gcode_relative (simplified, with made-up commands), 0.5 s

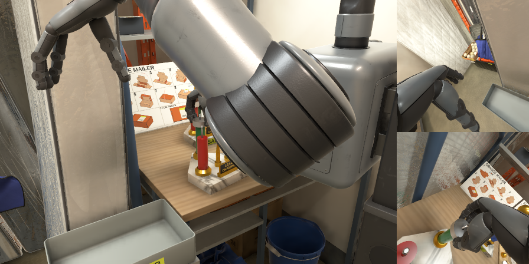R 487 8 167, 2 -2 -100, 100 1 2, 41, tips 16 16 124, 26 73 125, 6 72 125, -14 43 57. L 292 441 408, 0 -1 -100, -64 -77 1, 96, tips 17 13 122, 29 -106 123, 6 -107 125, -18 -107 121. Base. Camera -200 651 509, 68 -63 -38, -69 -73 -3

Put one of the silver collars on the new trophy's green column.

T1 G91 G1 X0.0 Y0.0 Z0.0 A0.0 B0.0 C0.0 S51.5
T1 M100 (thumb) -1.4 -21.8 2.2
T1 M100 (index) 1.2 15.0 1.3
T1 M100 (middle) 0.0 16.1 2.3
T1 M100 (ring) 0.0 -0.5 2.0
